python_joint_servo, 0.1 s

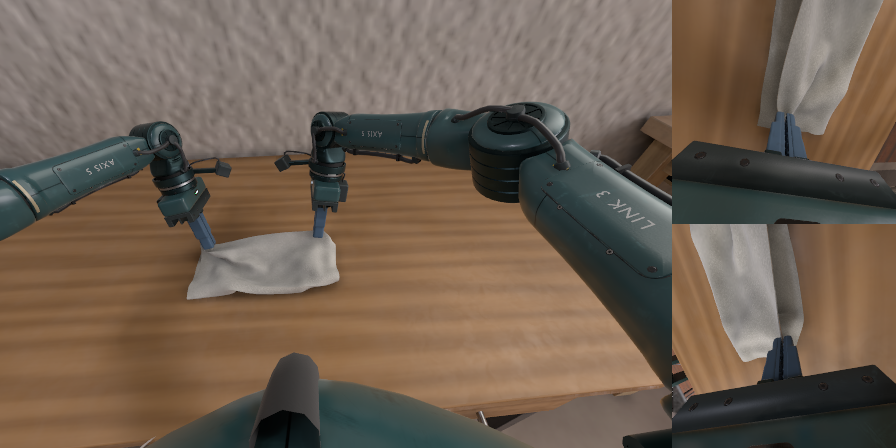R joints 89 4 -113 46 -57 78 -52, 542 -24 849, -25 18 -95, 97 -1 -26, 2. L joints 80 30 -90 58 -79 90 -61, 540 204 846, -26 -17 -95, -97 0 26, 2. Torso joints 365. Base. Head -7 45. Camera 111 -10 1295, 70 -8 -70, -12 -99 0
right.servo_j([1.560, 0.069, -1.970, 0.807, -0.987, 1.369, -0.915])
right.gripper.move(0.002)
left.servo_j([1.393, 0.517, -1.564, 1.016, -1.383, 1.572, -1.068])
left.gripper.move(0.002)
torso.move(0.365)
base.move(0.000, 0.000, 0.000)
head.move(-0.119, 0.781)

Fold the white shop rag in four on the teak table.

right.servo_j([1.516, 0.013, -1.971, 0.680, -0.988, 1.401, -0.974])
right.gripper.move(0.005)
left.servo_j([1.375, 0.466, -1.569, 0.918, -1.387, 1.569, -1.117])
left.gripper.move(0.004)
